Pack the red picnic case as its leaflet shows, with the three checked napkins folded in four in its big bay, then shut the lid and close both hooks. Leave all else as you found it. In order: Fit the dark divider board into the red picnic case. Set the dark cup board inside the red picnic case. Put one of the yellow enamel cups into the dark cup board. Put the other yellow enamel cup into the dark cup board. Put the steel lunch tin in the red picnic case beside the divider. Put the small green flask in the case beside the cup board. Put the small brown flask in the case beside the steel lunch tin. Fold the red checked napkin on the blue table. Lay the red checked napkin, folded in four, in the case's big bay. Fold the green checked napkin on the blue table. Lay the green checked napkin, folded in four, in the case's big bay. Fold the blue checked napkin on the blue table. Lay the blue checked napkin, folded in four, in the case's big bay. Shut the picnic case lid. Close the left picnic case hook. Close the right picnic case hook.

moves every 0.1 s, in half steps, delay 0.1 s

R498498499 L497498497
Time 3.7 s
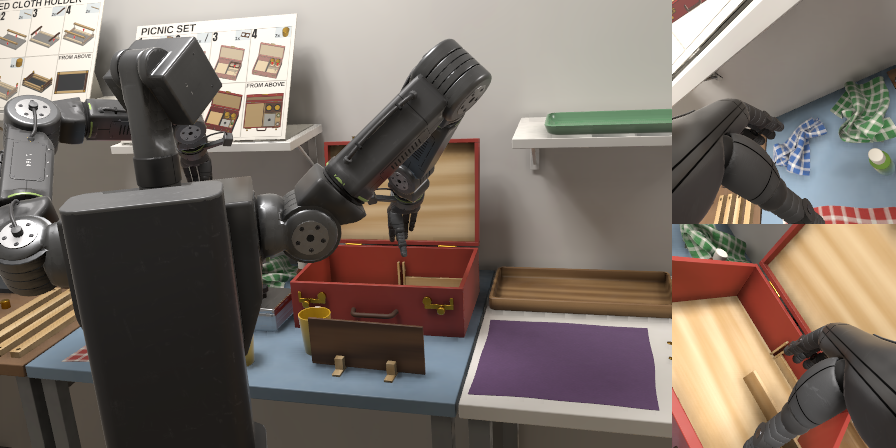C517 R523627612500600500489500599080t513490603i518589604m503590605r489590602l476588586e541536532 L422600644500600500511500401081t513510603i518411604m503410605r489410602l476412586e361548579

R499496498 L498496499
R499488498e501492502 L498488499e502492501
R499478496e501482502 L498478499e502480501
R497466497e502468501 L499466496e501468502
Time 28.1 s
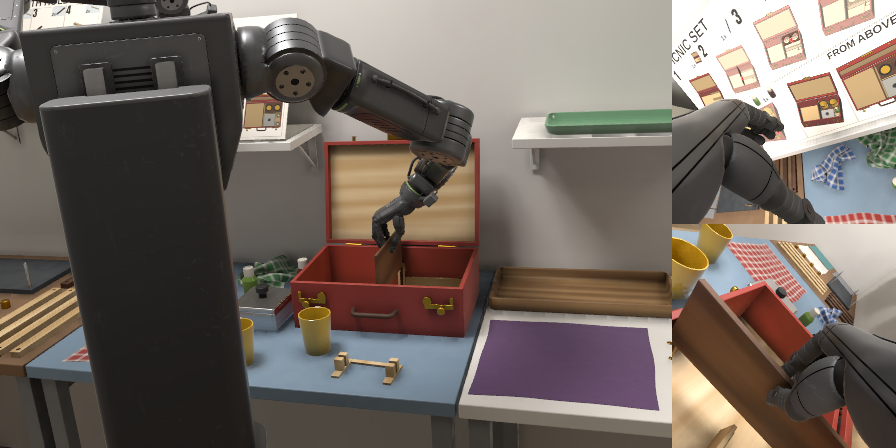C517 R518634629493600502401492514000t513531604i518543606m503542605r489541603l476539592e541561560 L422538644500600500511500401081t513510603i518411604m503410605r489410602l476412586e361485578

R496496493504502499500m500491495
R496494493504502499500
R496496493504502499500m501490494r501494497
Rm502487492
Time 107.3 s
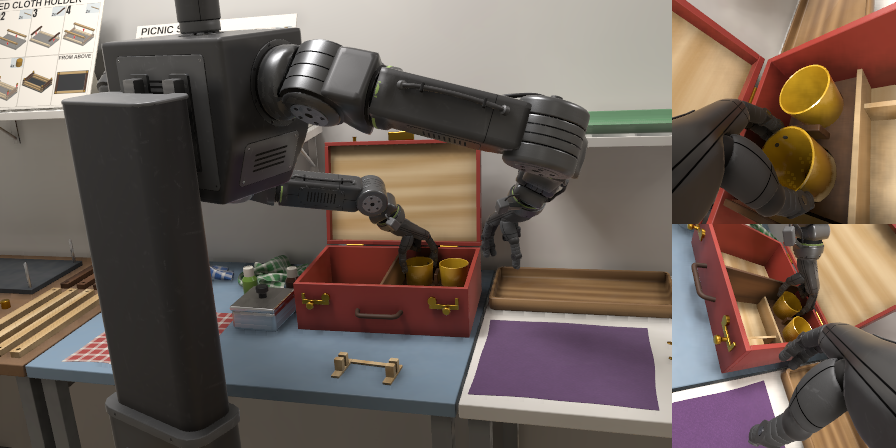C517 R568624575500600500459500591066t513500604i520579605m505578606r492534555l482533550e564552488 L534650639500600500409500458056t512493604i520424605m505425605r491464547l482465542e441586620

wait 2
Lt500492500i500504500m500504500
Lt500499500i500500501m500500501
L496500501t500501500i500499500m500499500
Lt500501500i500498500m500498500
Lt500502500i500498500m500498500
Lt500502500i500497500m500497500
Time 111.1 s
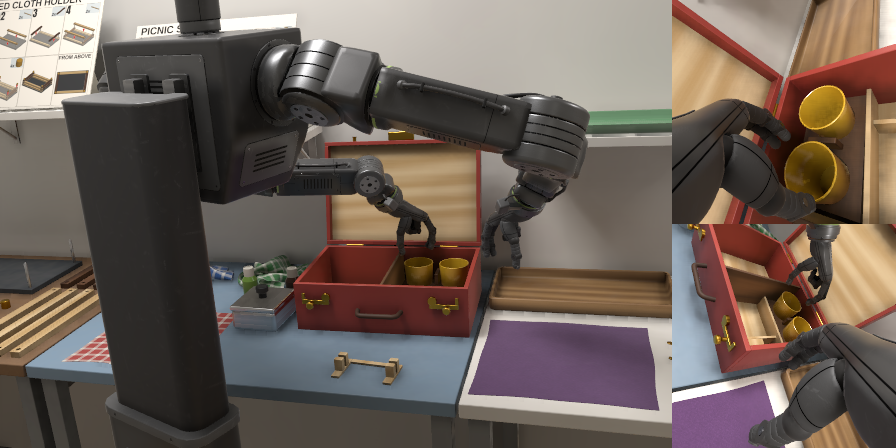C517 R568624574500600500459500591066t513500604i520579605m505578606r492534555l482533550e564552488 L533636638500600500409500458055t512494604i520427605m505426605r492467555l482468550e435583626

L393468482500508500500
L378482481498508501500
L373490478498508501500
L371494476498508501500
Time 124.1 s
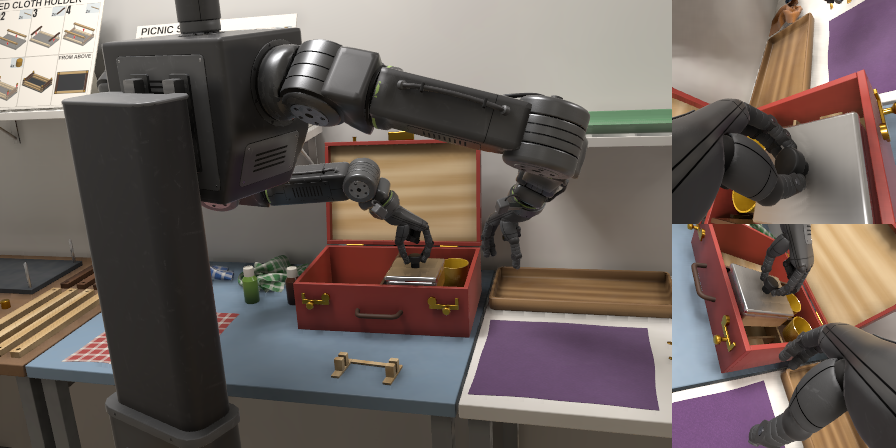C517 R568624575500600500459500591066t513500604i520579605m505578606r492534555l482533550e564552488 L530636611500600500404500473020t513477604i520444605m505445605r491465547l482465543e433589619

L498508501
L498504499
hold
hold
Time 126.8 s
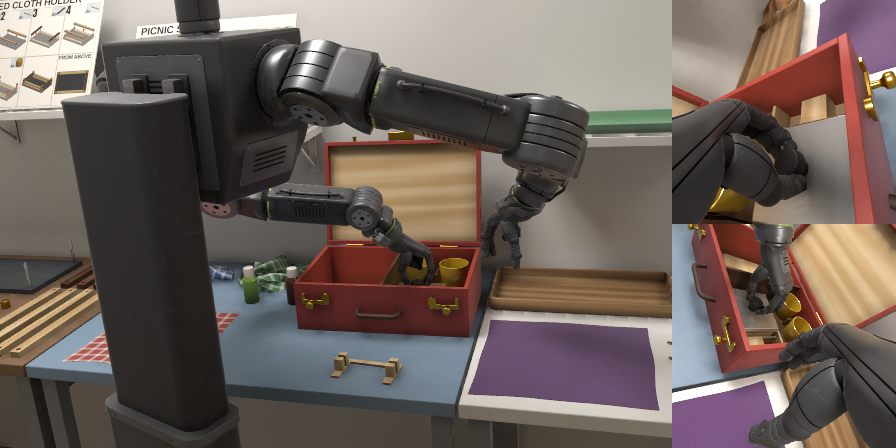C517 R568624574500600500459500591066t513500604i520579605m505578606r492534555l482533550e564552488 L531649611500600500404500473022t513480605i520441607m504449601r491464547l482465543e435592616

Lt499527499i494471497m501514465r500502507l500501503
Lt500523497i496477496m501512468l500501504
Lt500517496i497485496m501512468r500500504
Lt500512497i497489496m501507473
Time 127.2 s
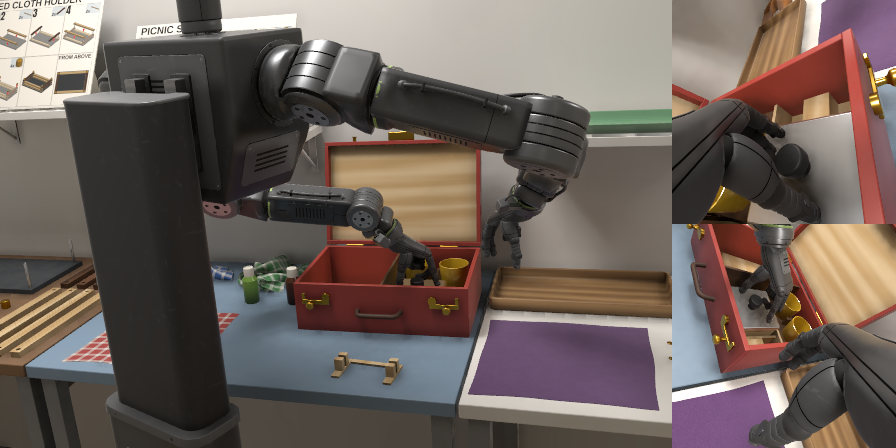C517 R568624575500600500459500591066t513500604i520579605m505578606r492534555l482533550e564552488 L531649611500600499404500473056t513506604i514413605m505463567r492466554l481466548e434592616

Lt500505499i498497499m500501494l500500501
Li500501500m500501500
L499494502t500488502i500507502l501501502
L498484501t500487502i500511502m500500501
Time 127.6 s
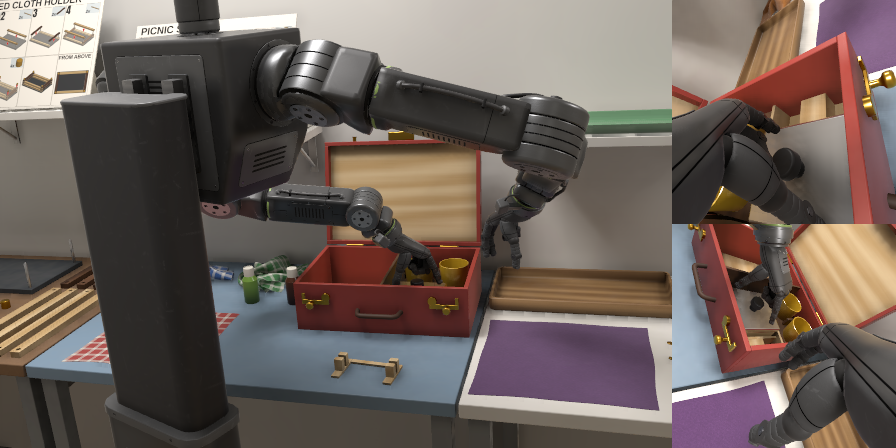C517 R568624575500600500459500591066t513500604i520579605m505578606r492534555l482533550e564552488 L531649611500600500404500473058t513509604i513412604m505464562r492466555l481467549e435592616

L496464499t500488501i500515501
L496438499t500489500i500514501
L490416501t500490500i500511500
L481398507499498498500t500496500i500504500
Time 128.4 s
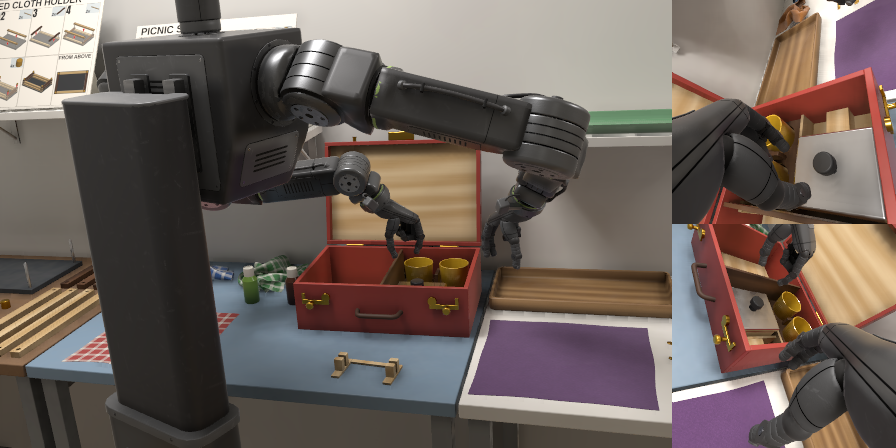C517 R568624575500600500459500591066t513500604i520579605m505578606r492534555l482533550e564552488 L522630614501600498405501468023t513486605i513437605m506464562r492466555l482467549e425589623

L377490551493482496500
L375496552491482496500i499494500
L375498552491480496500
L375498552491480498500
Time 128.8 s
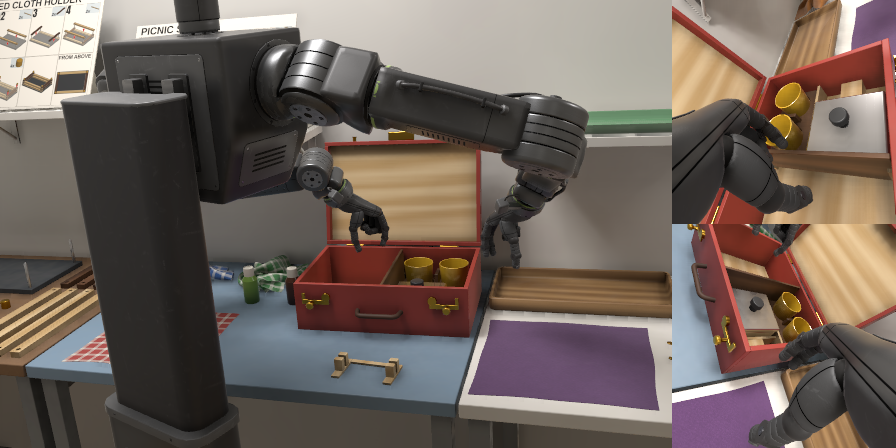C517 R568624575500600500459500591066t513500604i520579605m505578606r492534555l482533550e564552488 L504628622504600494409501459028t513489605i513432605m505464562r492466555l482467550e406587627

L375498552491480498500
L375496552491480496500e376450510
L374498552491480496500e377440508
L375498552493480496500e383430504
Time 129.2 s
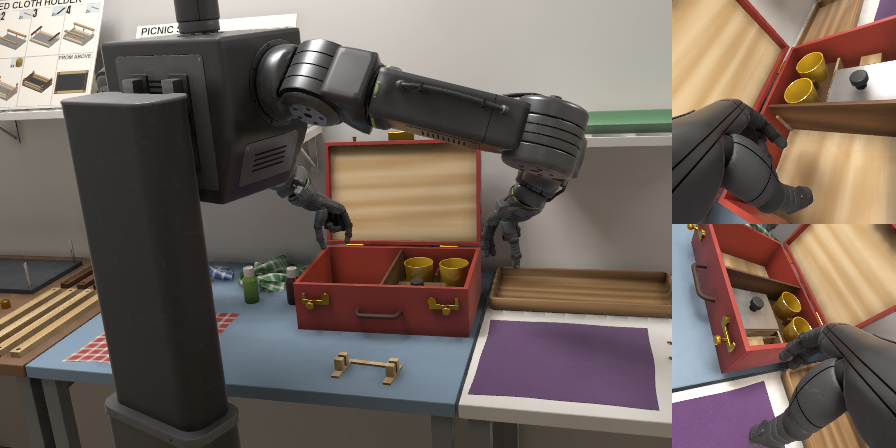C517 R568624575500600500459500591066t513500604i520579605m505578606r492534555l482533550e564552488 L485628630507599490414501449029t513489605i512432605m505464562r492466555l482467550e386581629

L375500552493482496500e389424498
L378504555493482496500
L378512555493480496500
L381520559493480496500
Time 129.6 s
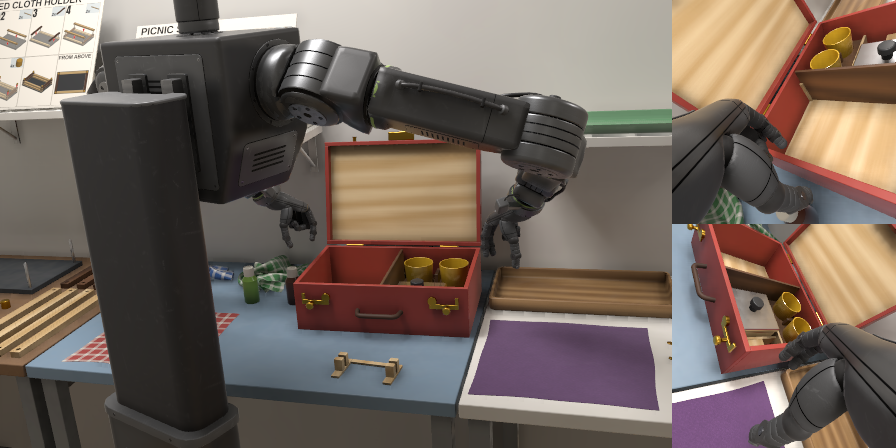C517 R568624575500600500459500591066t513500604i520579605m505578606r492534555l482533550e564552488 L467629639511598486420501441029t513489605i512432605m505464562r492466555l482467550e369569628

L383528558492480494500
L386534559492480494500
L392534558492480494500
L399532554495482495500
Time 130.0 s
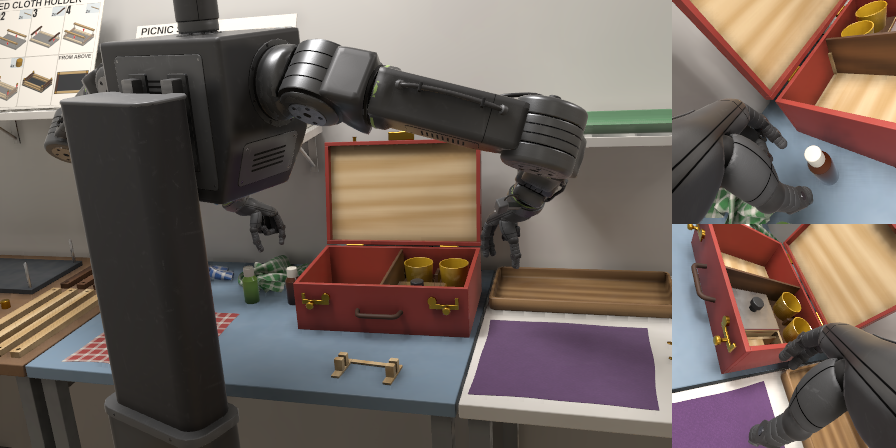C517 R568624575500600500459500591066t513500604i520579605m505578606r492534555l482533550e564552488 L449634648516597483427500432029t513489605i512432605m505464562r492466555l482467550e359557626

L417528544495486495500
L436520533497490497500
L460514520498492499500
L478506510
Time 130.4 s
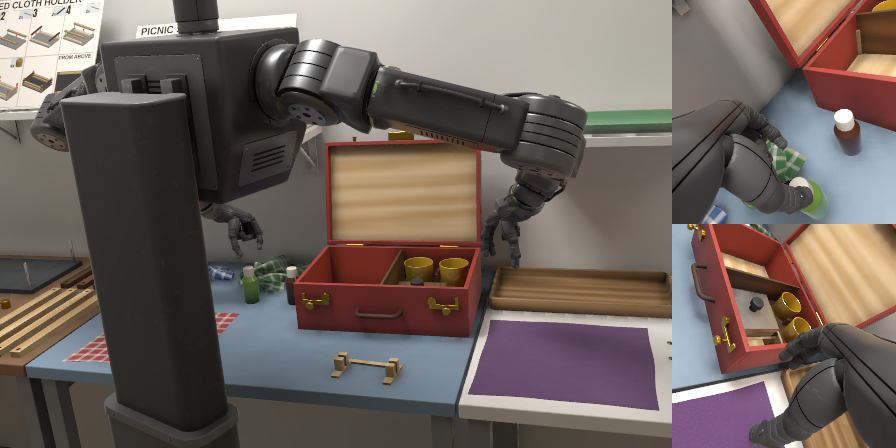C517 R568624575500600500459500591066t513500604i520579605m505578606r492534555l482533550e564552488 L438637654519597482431500427029t513489605i512432605m505464562r492466555l482467550e356552625

L490502503500498500500
hold
hold
hold
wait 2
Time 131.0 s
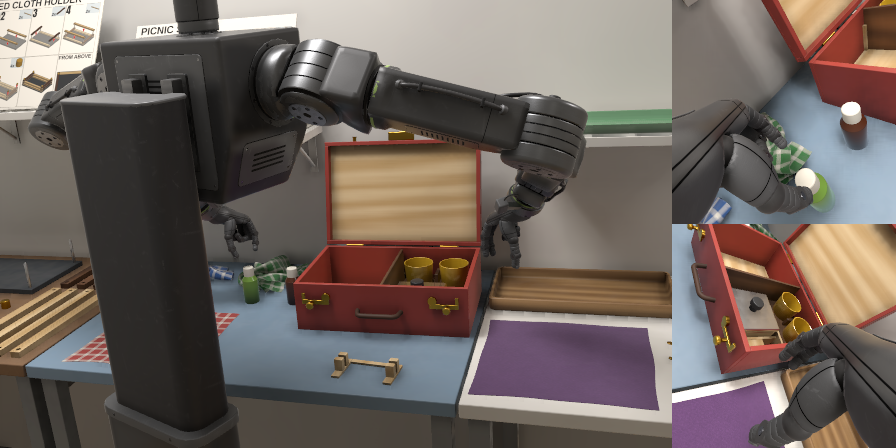C517 R568624575500600500459500591066t513500604i520579605m505578606r492534555l482533550e564552488 L437638654519597482432500427029t513489605i512432605m505464562r492466555l482467550e356552625

hold
L501500496
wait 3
L499500498
hold
hold
L499502498
L499506498
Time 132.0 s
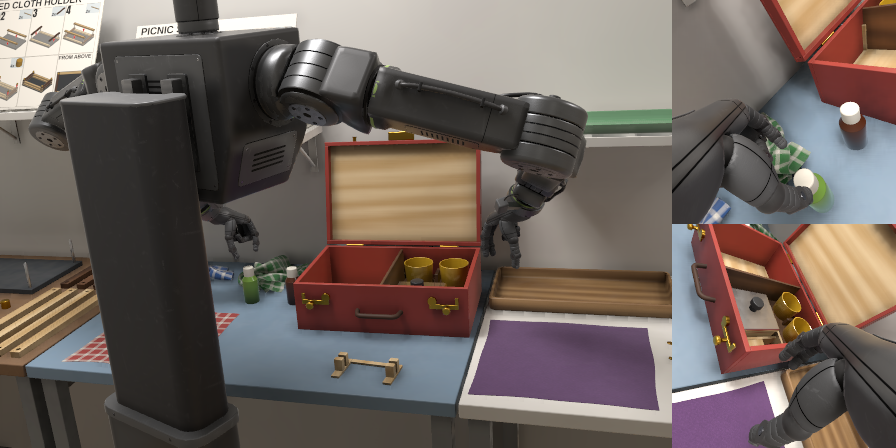C517 R568624575500600500459500591066t513500604i520579605m505578606r492534555l482533550e564552488 L438638654519597482432500427029t513489605i512432605m505464562r492466555l482467550e356552625

L499516498
L499526498
L498536499
L498540499
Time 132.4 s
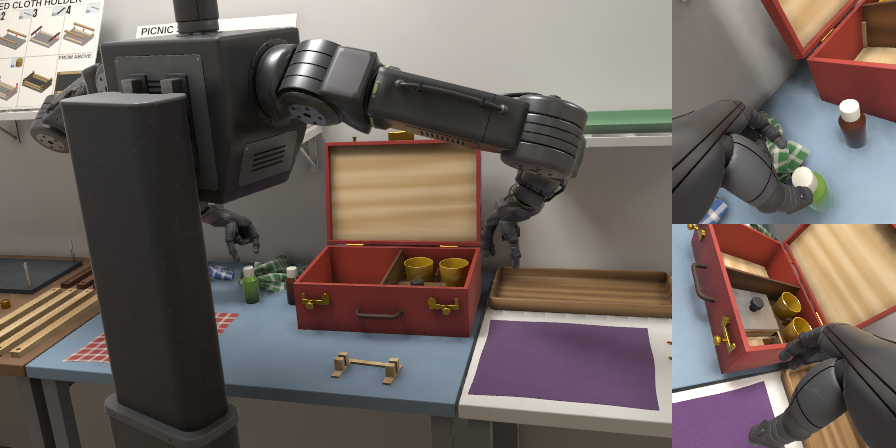C517 R568624575500600500459500591066t513500604i520579605m505578606r492534555l482533550e564552488 L438641654519597482432500427029t513489605i512432605m505464562r492466555l482467550e357555625

L498542499
L498538499
L499530498
L499520498
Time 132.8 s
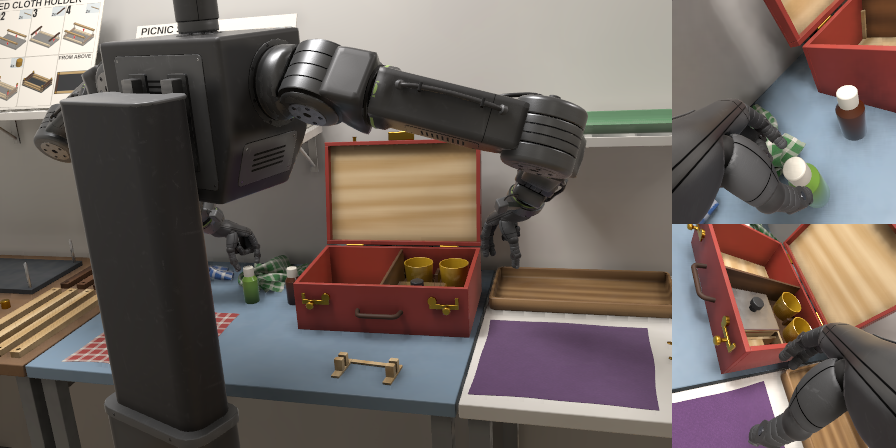C517 R568624575500600500459500591066t513500604i520579605m505578606r492534555l482533550e564552488 L438647654519597482432500427029t513489605i512432605m505464562r492466555l482467550e358560624

L499512498
hold
hold
hold
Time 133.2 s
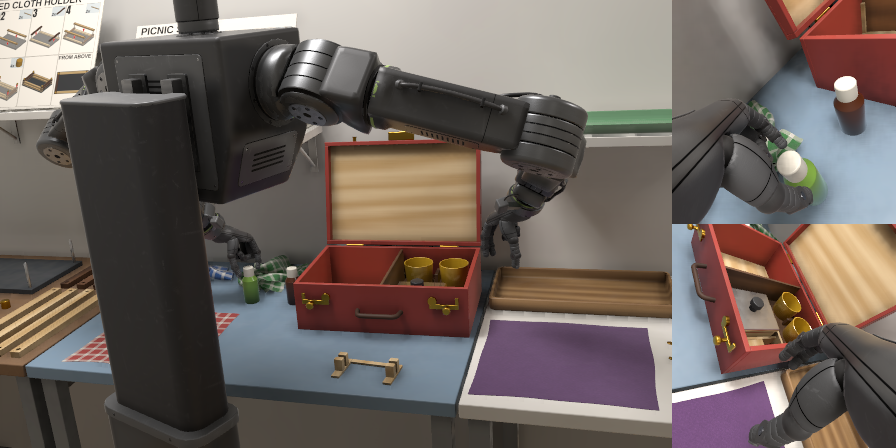C517 R568624575500600500459500591066t513500604i520579605m505578606r492534555l482533550e564552488 L438649654519597482432500427029t513489605i512432605m505464562r492466555l482467550e359561624

hold
Lt499494500i500506500
Lt499488500i500511500
Lt500488500i500512500
Lt501489500i501512500
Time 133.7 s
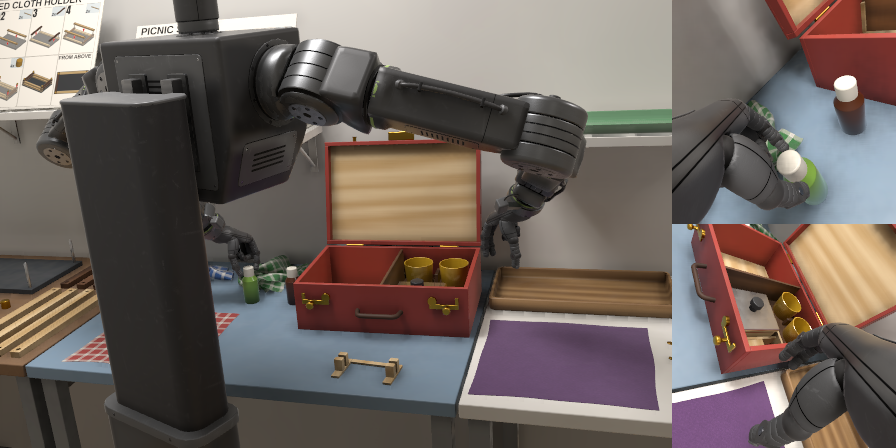C517 R568624575500600500459500591066t513500604i520579605m505578606r492534555l482533550e564552488 L438649654519597482432500427015t512480605i512441605m505464562r492466555l482467550e359561624

Lt501498500i501502500
Lt500493498i501507498m500500499r500500499l500500499
Lt501486495i502513495m500500497r500500497l501500498
Lt501483494i502516494
Lm500500497l501500498
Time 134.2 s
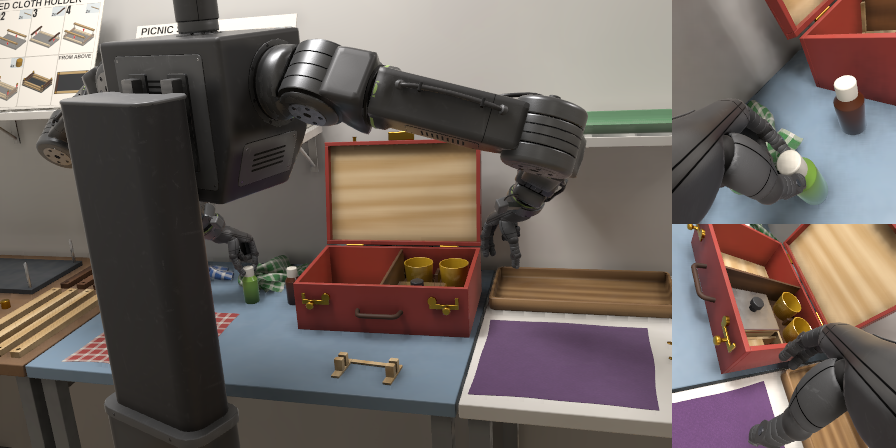C517 R568624575500600500459500591066t513500604i520579605m505578606r492534555l482533550e564552488 L438649654519597482432500427009t513476604i513445605m505463560r492466554l482467549e359561624

Lt501483495i502516495m500500497r500500498l501500498
Lt502483495r500500498
Lm500500497r500500498l500500498
hold
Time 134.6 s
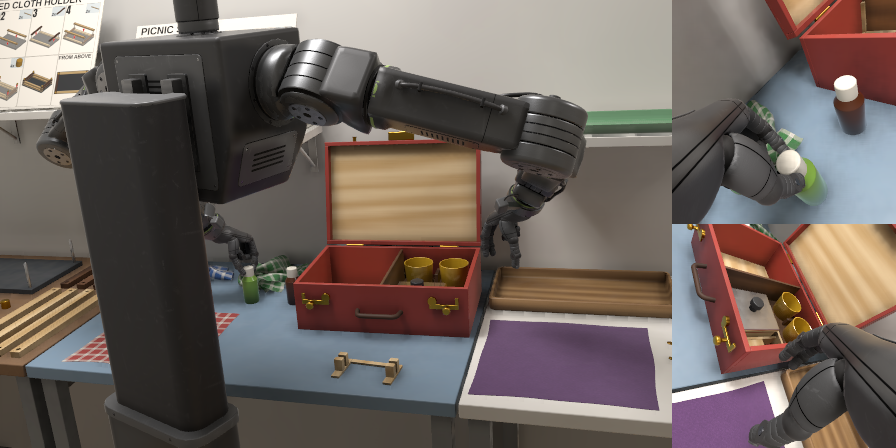C517 R568624575500600500459500591066t513500604i520579605m505578606r492534555l482533550e564552488 L438649654519597482432500427009t513476604i513445605m505463557r492466551l483467546e359561624

Lt502484495m500500498r500500498l500500498
hold
L499494498m500499498r500499498l500499499
L499484496
L499466496
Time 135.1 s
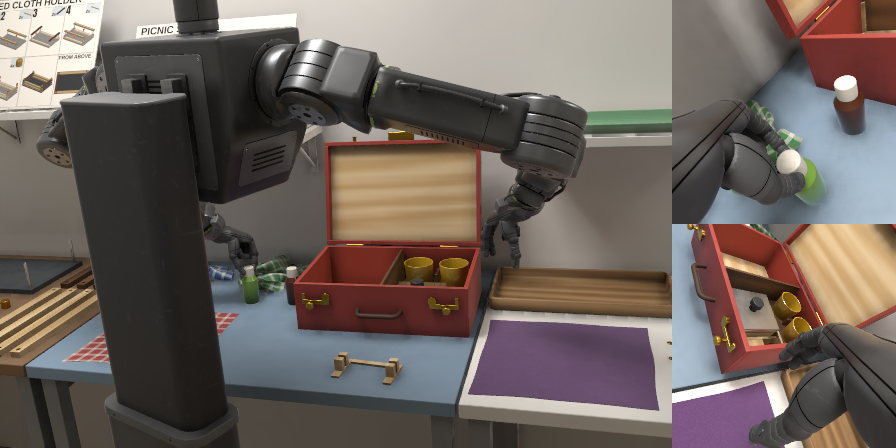C517 R568624575500600500459500591066t513500604i520579605m505578606r492534555l482533550e564552488 L438649654519597482432500427009t513476604i513445605m505463554r492466549l482467544e358560624

L496444495
L496420495r500499499l500499499
L496398493
L501386489
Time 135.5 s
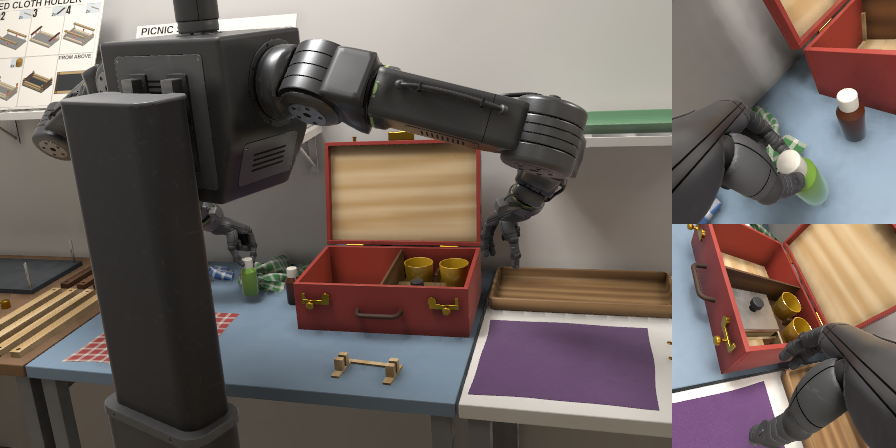C517 R568624575500600500459500591066t513500604i520579605m505578606r492534555l482533550e564552488 L437641654519597482432500427009t513476604i513445605m505462553r492465548l482466543e356552625

L506382486
L526392480t501484495r499499499
L553414473
L580442467
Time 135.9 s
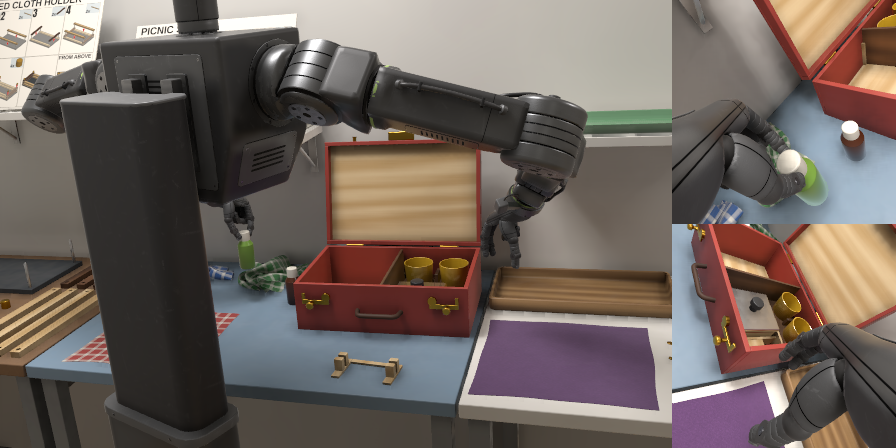C517 R568624575500600500459500591066t513500604i520579605m505578606r492534555l482533550e564552488 L439623652519597483432500427009t513476604i513445605m505462553r491464547l482465543e354541626

L599468461
L609484461e549610511
L614492462e566620512
L616496461e579618513
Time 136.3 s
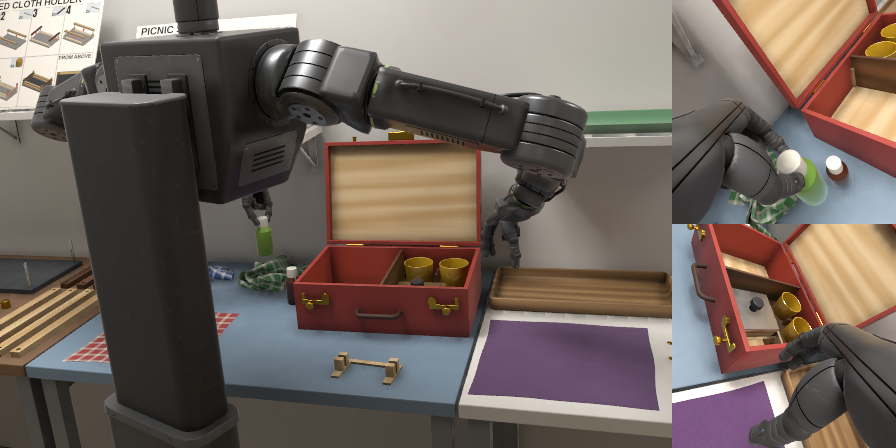C517 R568624575500600500459500591066t513500604i520579605m505578606r492534555l482533550e564552488 L456618646519597482432500427009t513476604i513445605m505462553r491464547l482465543e360555628

L617498458e590614510
L617498458
L615496459
L615496459
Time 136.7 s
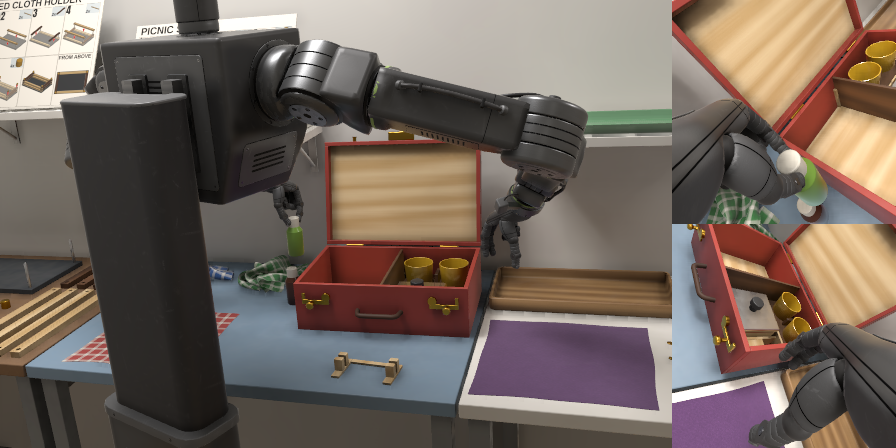C517 R568624575500600500459500591066t513500604i520579605m505578606r492534555l482533550e564552488 L472618641519597482432500427009t513476604i513445605m505462553r491464547l482465543e374572629

L615498459
L615498459
L615498459
L616496461
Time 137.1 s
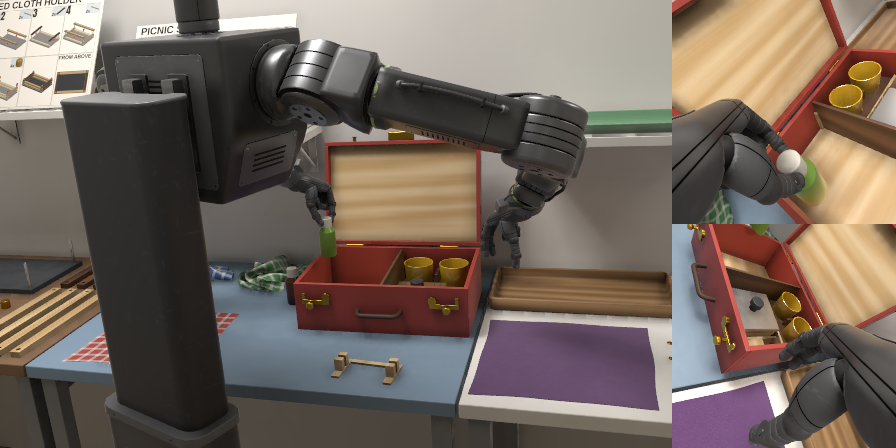C517 R568624575500600500459500591066t513500604i520579605m505578606r492534555l482533550e564552488 L490618635519597482432500427009t513476604i513445605m505462553r491464547l482465543e392584628

L613496460e622534490
L613496460e621524488
L613496460
L613498460
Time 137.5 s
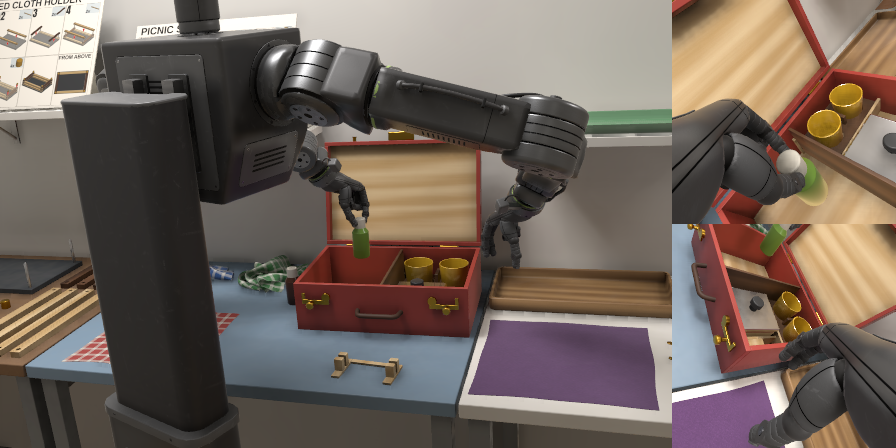C517 R568624575500600500459500591066t513500604i520579605m505578606r492534555l482533550e564552488 L508618629518597482432499427009t513476604i513445605m505462553r491464547l482465543e411588626

L614498462
L614498462
L613498460e615482480
L613496460e614468484
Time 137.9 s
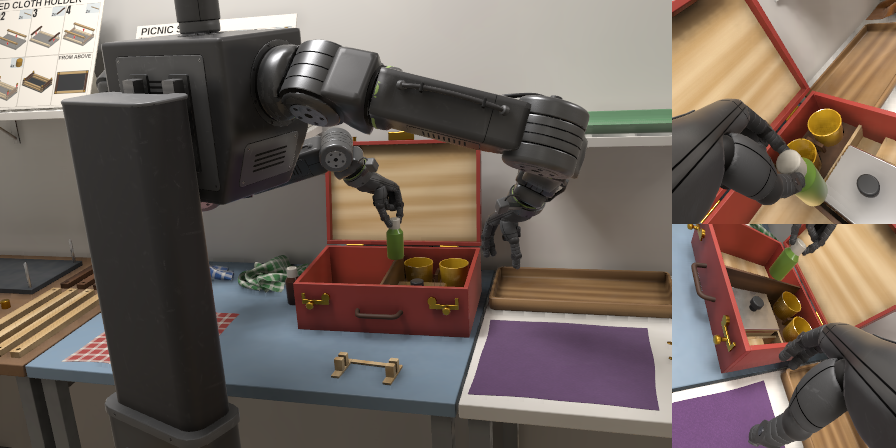C517 R568624574500600500459500591066t513500604i520579605m505578606r492534555l482533550e564552488 L526618623518597482432499427009t513476604i513445605m505462553r491464547l482465543e429589622

L612496462e613464480
L609506465e607468466
L601524467e599476453
L581546471e579478457
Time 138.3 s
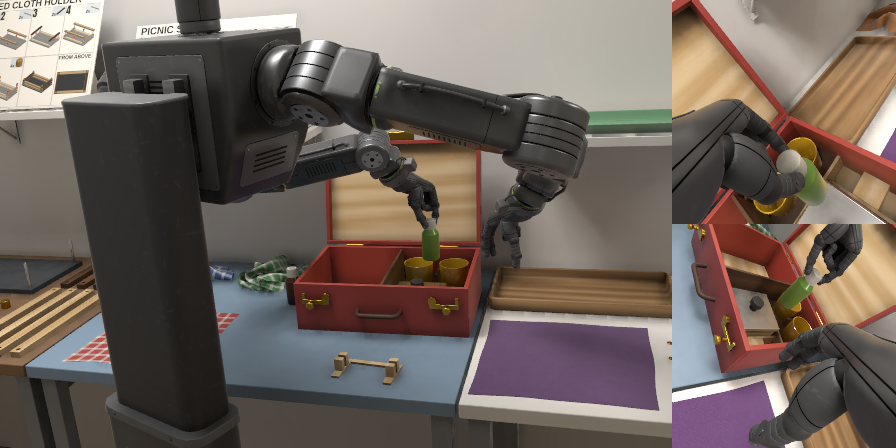C517 R568624575500600500459500591066t513500604i520579605m505578606r492534555l482533550e564552488 L544619617518597482432499427009t513476604i513445605m505462553r491464547l482465543e446584618

L553566481e554480472
L526570489e532482489
L508558498e518486497
L500540500e511490501
